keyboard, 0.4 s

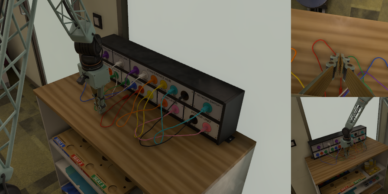R -213 781 1073, 4 99 10, -67 -5 74, 0. Base. Camera 817, 0 56 83, 100 0 0

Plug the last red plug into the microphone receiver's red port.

> d4 r8 w6 q2 z17
